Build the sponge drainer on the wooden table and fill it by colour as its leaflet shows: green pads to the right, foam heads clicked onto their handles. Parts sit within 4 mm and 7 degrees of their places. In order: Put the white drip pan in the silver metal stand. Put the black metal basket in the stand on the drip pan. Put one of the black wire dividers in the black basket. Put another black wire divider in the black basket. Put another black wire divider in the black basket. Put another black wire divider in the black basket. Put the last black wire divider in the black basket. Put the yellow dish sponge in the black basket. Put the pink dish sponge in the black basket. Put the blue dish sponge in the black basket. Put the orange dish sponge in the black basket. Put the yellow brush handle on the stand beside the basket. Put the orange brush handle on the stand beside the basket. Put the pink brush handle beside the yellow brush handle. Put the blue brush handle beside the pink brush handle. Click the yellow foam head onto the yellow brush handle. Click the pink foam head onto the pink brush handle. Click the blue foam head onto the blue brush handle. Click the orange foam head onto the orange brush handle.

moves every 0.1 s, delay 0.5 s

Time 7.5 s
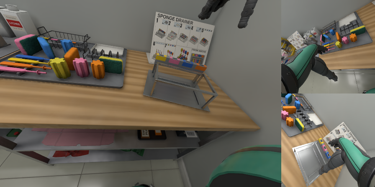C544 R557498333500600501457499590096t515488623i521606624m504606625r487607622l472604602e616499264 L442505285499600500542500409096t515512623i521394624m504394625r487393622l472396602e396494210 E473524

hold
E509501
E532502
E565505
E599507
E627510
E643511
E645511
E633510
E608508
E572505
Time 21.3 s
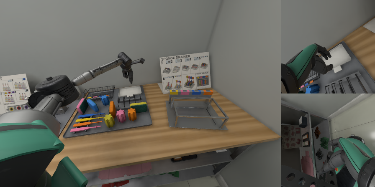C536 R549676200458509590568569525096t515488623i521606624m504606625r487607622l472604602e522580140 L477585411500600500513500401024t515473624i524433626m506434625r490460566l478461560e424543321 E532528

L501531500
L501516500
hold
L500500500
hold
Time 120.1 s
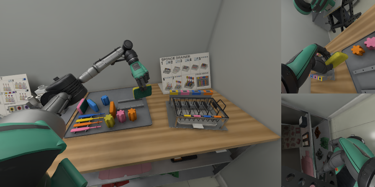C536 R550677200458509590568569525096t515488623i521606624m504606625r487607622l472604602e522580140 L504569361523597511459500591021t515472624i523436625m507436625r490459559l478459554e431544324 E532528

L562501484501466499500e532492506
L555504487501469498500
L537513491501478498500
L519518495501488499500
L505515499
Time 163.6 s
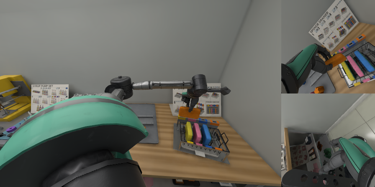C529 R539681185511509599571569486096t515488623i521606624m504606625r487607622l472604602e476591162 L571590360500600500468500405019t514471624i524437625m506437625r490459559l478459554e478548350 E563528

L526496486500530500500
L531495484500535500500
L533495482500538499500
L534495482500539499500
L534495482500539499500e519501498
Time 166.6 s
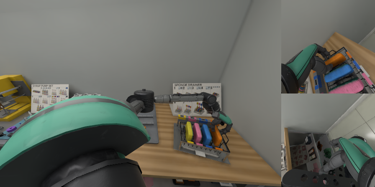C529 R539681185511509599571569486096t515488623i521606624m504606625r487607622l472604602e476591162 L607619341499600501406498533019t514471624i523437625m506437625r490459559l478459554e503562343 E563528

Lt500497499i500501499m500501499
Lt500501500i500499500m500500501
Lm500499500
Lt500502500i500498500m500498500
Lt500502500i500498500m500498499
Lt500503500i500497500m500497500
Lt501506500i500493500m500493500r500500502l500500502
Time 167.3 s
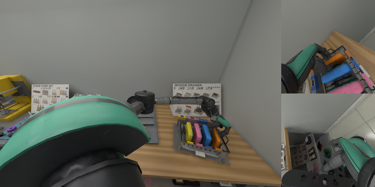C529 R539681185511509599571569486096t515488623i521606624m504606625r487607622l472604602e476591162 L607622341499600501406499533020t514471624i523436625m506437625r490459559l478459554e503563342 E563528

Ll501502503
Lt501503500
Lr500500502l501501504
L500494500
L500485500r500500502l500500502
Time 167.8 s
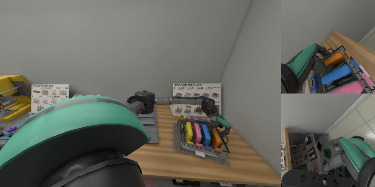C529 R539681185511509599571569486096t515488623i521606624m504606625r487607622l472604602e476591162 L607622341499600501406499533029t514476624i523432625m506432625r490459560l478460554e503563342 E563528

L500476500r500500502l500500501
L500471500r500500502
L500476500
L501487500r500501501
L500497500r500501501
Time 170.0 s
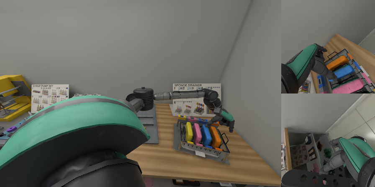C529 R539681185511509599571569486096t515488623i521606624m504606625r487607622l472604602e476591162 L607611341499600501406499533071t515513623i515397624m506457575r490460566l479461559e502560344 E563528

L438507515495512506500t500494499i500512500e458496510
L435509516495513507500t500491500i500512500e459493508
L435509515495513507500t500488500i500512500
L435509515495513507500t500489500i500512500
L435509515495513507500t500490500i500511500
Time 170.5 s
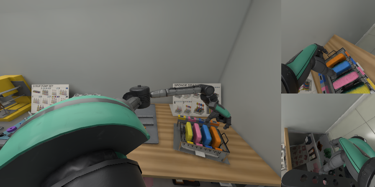C529 R539681185511509599571569486096t515488623i521606624m504606625r487607622l472604602e476591163 L596607344495600498409496541049t515497625i515410625m506456574r490460566l479461559e492558347 E563528

L435509515495513507500t500491500i500505500
L435509515495513507500t500490500i500503500
L435510515495514508500t500499499i500505499
L436510514495514507500t500497499i500507499m500500497r500500498l500499498
L436510514495513507500t500497500i499500500m500500501r500500501l500499500
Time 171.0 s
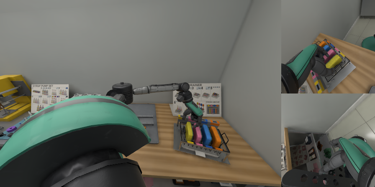C529 R539681185511509599571569486096t515488623i521606624m504606625r487607622l472604602e476591162 L564611351484598493420491560026t515484625i515429626m506457574r490460566l479461559e472554350 E563528

L435509515495513507500t500496500i500501500m501500500r499500500
L434509515495513508500t500500501i500497500m500500502r500500501l500500501
L435509514496513507500t500499500i500498500
L435510514496513507500
L435510514495513507500
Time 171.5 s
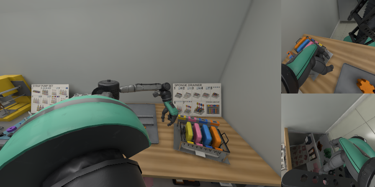C529 R539681185511509599571569486096t515488623i521606624m504606625r487607622l472604602e476591162 L531615359472596491437489577013t515475624i516438625m506457573r490460565l479461558e458549348 E563528

L435510514495513507500
L435510514496513507500
L435509514496513507500
L435509514496513507500
L435509514496513507500
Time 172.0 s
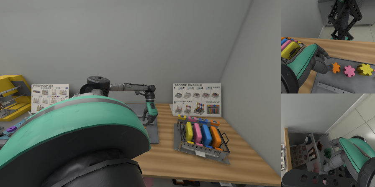C529 R539681185511509599571569486096t515488623i521606624m504606625r487607622l472604602e476591162 L498620366459591492457489590012t515472624i515434625m506457575r490460566l478461559e450544346 E563528

L435509514496513507500
L435510514496513507500
L436512514496513507500
L442519512496513507500
L453531509497511506500
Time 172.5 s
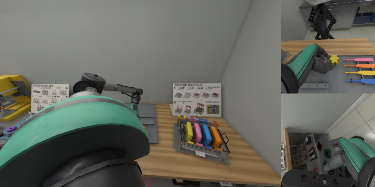C529 R539681185511509599571569486096t515488623i521606624m504606625r487607622l472604602e476591162 L465625373448585495479493597012t515472624i515434625m506457575r490460566l478461559e445541344 E563528

L469537506498509505500
L485534503
L496523501500503501500
L500511500
hold
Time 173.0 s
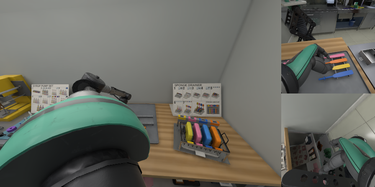C529 R539681185511509599571569486096t515488623i521606624m504606625r487607622l472604602e476591162 L434632380439579501501499600012t515472624i515434625m506457575r490460566l478461559e446545344 E563528

hold
hold
hold
hold
L501500501
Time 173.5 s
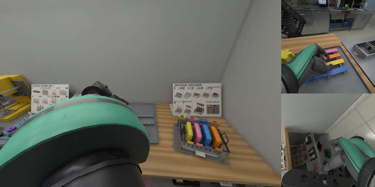C529 R539681185511509599571569486096t515488623i521606624m504606625r487607622l472604602e476591162 L428644381436577504508501600012t515472624i515434625m506457575r490460566l478461559e450553345 E563528

hold
hold
hold
L501511500500499500500
L501520501
L501520501e514519501
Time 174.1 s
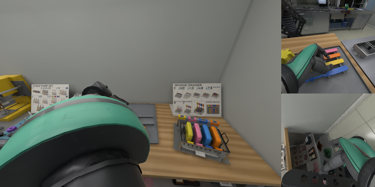C529 R539681185511509599571569486096t515488623i521606624m504606625r487607622l472604602e476591162 L428644381436577505508500600012t515472624i515434625m506457575r490460566l478461559e450553345 E563528

L501510502
L501504502
L500503500
L500502500
hold
hold
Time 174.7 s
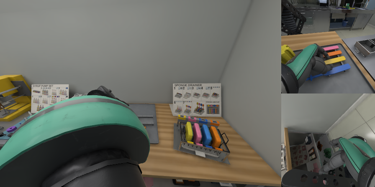C529 R539681185511509599571569486096t515488623i521606624m504606625r487607622l472604602e476591162 L428650381436577504507501600011t515472624i515434625m506457575r490460566l478461559e455559345 E563528

hold
hold
hold
Lt500495500i500504500
hold
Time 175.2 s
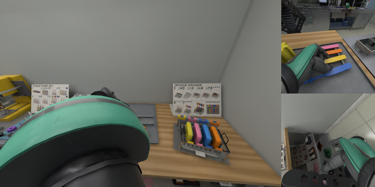C529 R539681185511509599571569486096t515488623i521606624m504606625r487607622l472604602e476591162 L429651382436577504507501600011t515472624i515434625m506457575r490460566l478461559e455561345 E563528

Li500504500
Lt499500500i500501500
Lt501484495i502516495m500500498r500500499l501500499
Lt504468486i506531485m500500497r500500497l501500497
Lt505459478i508539477m500500497
Lt505461479i508537478m500500497r500500497l500500497
L500496498i508537479m500500497r500500497l500500498
L501490496t504463481i507536480m500500497l500500498
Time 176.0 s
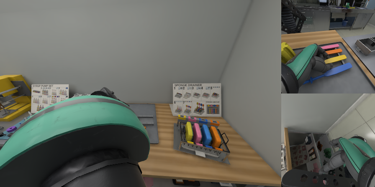C529 R539681185511509599571569486096t515488623i521606624m504606625r487607622l472604602e476591162 L429651382436577504507500600007t515469624i515437625m506457575r490460566l478461559e455561345 E563528

L504479495500499500500t504466483i507534482m500500497r500500497l501499498
L507468496500498499500t503468485i506532484m500500497l501499498
L520464497502496497500t503471487i505529486m500500497r500499497l500499498
L541470496503494493500t503473489i505527488m500500497l500500498
L558476494504492490500t503475490i504526489m500500497l500499498
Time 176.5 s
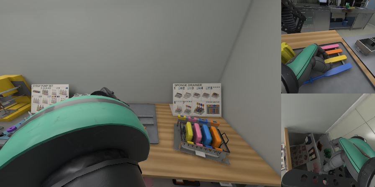C529 R539681185511509599571569486096t515488623i521606624m504606625r487607622l472604602e476591162 L429650381436577504507501600003t516466624i516439625m506456570r490460561l479460555e454558345 E563528

L564478493505490489500i504525489m500499498r499499499l500499499
L565478493505489489500t503476490i504524490m500499498r499499499
L565478492505490489500t503477491i504523490
L565478492505490489500t503476490i505524489r500499499
L565479492505490489500t503475490i505526489
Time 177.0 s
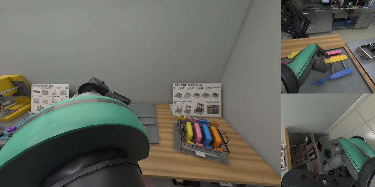C529 R539681185511509599571569486096t515488623i521606624m504606625r487607622l472604602e476591162 L441636379441581503501497600004t515467624i516439625m506456565r491459557l479459552e447545345 E563528

L565479493504490489500t503474489i505526488r500499499
L565479493504490489500t503473489i505527488
L563479493505490489500
L559481493505491489500
L550484494504493491500
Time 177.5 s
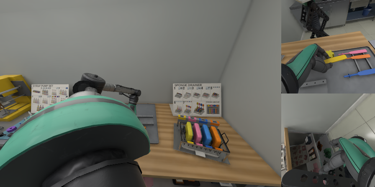C529 R539681185511509599571569486096t515488623i521606624m504606625r487607622l472604602e476591162 L474625375457590503483489598004t516467624i515439625m507455563r490458556l478458551e446542344 E563528

L538488495503494493500
L524492497502496496500
L511496499
L503499499500500499500
hold
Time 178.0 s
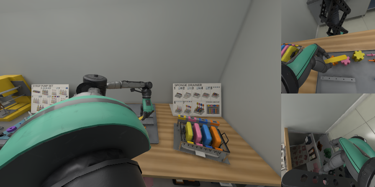C529 R539681185511509599571569486096t515488623i521606624m504606625r487607622l472604602e476591162 L505615372473596505465486593004t516467624i517439625m507455563r490457556l478458551e450544346 E563528

L499500500
hold
hold
hold
L499500499
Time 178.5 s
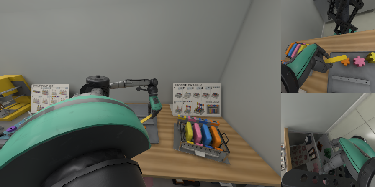C529 R539681185511509599571569486096t515488623i521606624m504606625r487607622l472604602e476591162 L514612371478597506460486591004t516467624i517439625m507455563r490457556l478458551e452545346 E563528

hold
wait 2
B502499504
B509495516
B519490534
L503500500 B529485551
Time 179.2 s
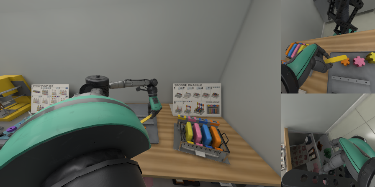C529 R539681185511509599571569486096t515488623i521606624m504606625r487607622l472604602e476591162 L514612371478597506460486591004t516467624i517439625m507455563r490457556l478458551e451544346 E563528

B536483563
L504500500 B539481569
Lt504473489 B539481569
B536482564
B530486553
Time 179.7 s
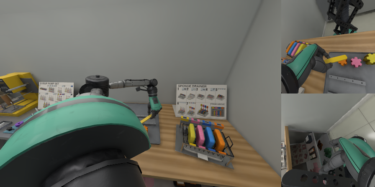C529 R540681185511509599571568486096t515488623i521606624m504606625r487607622l472604602e477591162 L514612371479597506460486591004t516467624i517439625m507455563r490457556l478458551e453544346 E563528

B520490537
B510495518
hold
hold
hold
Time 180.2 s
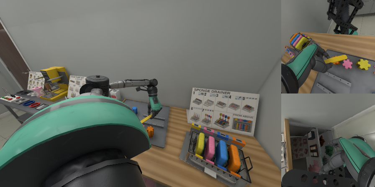C529 R539681185511509599571569486096t515488623i521606624m504606625r487607622l472604602e475591163 L514612371478597506460486591004t516467624i517439625m507455563r490457556l478458551e451544347 E563528

hold
hold
L505489499500499499500
L511480499501497497500
L529481497503495494500
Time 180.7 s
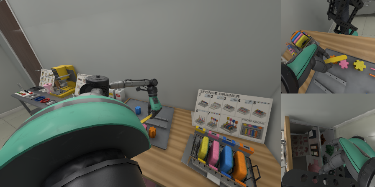C529 R540681185511509599571569486096t515488623i521606624m504606625r487607622l472604602e476591162 L514612371478597506460486591004t516467624i517439625m507455563r490457556l478458551e452544346 E563528

L547490494504493492500
L561496492505491490500
L565498492505490489500
L566499492505491489500
L566499492506491489500
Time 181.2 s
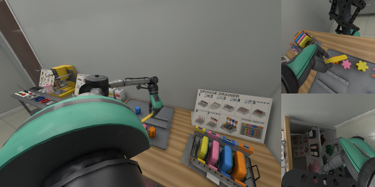C529 R539681185511509599571569486096t515488623i521606624m504606625r487607622l472604602e476591162 L519607370482598507456486589004t516467624i517439625m507455563r490457556l478458551e452544347 E563528

L566499492506490488500
L566499492506490488500
L566499492506490488500e533510500
L566500492506490488500e535509499
L562499492506491489500e534508497
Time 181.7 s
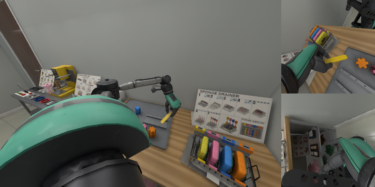C529 R539681185511509599571569486096t515488623i521606624m504606625r487607622l472604602e476591162 L551606367497599513441488580004t516467624i517439625m507455563r490457556l478458551e465552349 E563528

L556500493505492490500
L545499495504494491500
L532501496503495494500t505473489
L516500498502497496500
L506500500
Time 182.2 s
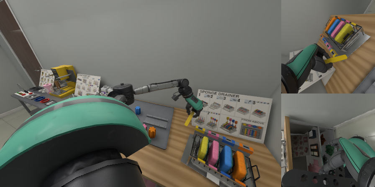C529 R539681185511509599571569486096t515488623i521606624m504606625r487607622l472604602e476591162 L585605363512597523427493568004t516467624i517439625m507455563r490457556l478458551e482557349 E563528

L500500500501500499500
hold
hold
L499502501501502498500t501474489
L499505501503503497500
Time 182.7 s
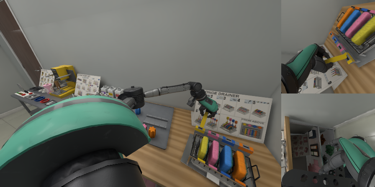C529 R539681185511509599571569486096t515488623i521606624m504606625r487607622l472604602e476591162 L599605361519594528421498562004t519466624i517439625m507455563r490457556l478458551e491560347 E563528

L498507501503504496500
L498506501503503496500
L499506501502502497500
L500507501
L502506502
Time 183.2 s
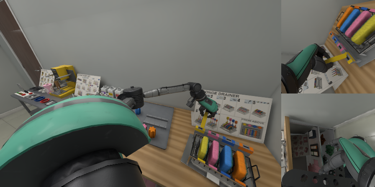C529 R539681185511509599571569486096t515488623i521606624m504606625r487607622l472604602e476591162 L599606361522593529423498563004t519466624i517439625m507455563r490457556l478458551e490560347 E563528

L503504503
L502502502501500499500
L501501501502500498500
L498500499505500497500
L497499497507500495500
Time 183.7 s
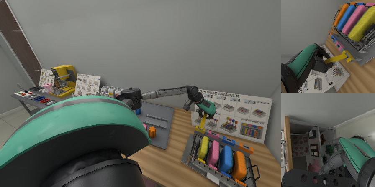C529 R539681185511509599571569486096t515488623i521606624m504606625r487607622l472604602e476591162 L599609362527591531425499566004t519466624i517439625m507455563r490457556l478458551e488562347 E563528

L495498494509500493500t501474489
L494498492511500491500
L492499489515500489500
L490500487517500487500
L490501487516501488500
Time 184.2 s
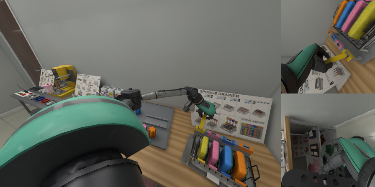C529 R539681185511509599571569486096t515488623i521606624m504606625r487607622l472604602e476591162 L599610362530588537425498566004t518466624i517439625m507455563r490457556l478458551e486562347 E563528

L492502489513501490500
L496502493509500493500
L497502495506500495500
hold
hold
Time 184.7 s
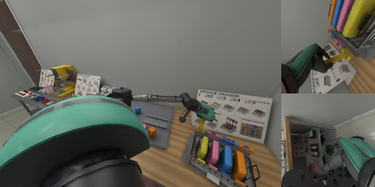C529 R539681185511509599571569486096t515488623i521606624m504606625r487607622l472604602e476591162 L595609358545569556424497565004t518466624i517439625m507455563r490457556l478458551e473561348 E563528

hold
hold
hold
Lt500474489
L499500500
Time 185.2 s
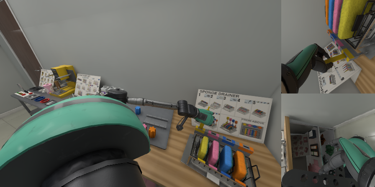C529 R539681185511509599571569486096t515488623i521606624m504606625r487607622l472604602e476591162 L594609356551560562424497565004t518466624i517439625m507455563r490457556l478458551e470562348 E563528

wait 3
L498502498501500500500
L497506496502500499500
L497513496500500500500
L499519498499500501500
L500521500498500501500
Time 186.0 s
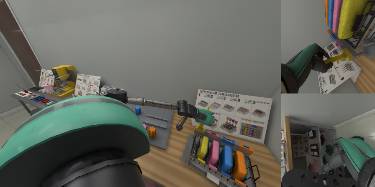C529 R539681185511509599571569486096t515488623i521606624m504606625r487607622l472604602e476591162 L594609356551560562424497565004t517466624i517439625m507455563r490457556l478458551e469562348 E563528

L500520500499500501500
L500512500
hold
hold
Lt501487496i502515495
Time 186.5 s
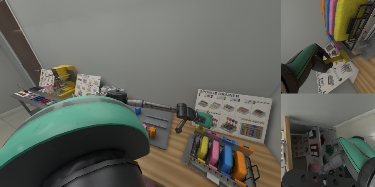C529 R539681185511509599571569486096t515488623i521606624m504606625r487607622l472604602e476591162 L593615355550560562424496565004t517466624i517439625m507455563r490457556l478458551e470565347 E563528

L500502500t501500500i500501500
Lt500501500i500499500
Lt500501500i500498500
Lt500501500i500498500
Lt500502500i500498500
